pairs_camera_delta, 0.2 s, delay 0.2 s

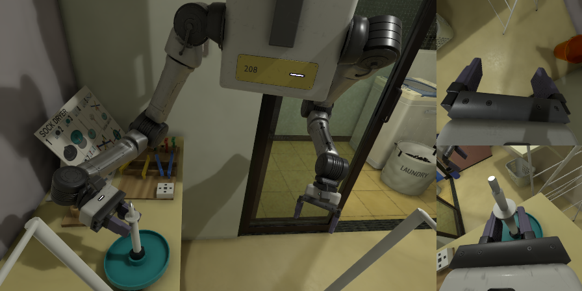R -212 187 598, 85 52 -2, -31 49 -82, 31. L 294 231 763, -28 96 7, -81 -27 52, 94. Base. Camera 645, 8 -85 -53

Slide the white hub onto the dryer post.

R: position x=-41 y=-10 z=+11 rotation rx=+0.1 ry=+0.0 rz=+0.0 | L: position x=+0 y=+0 z=+0 | base forward=+0 left=+0 turn_left=+0.0
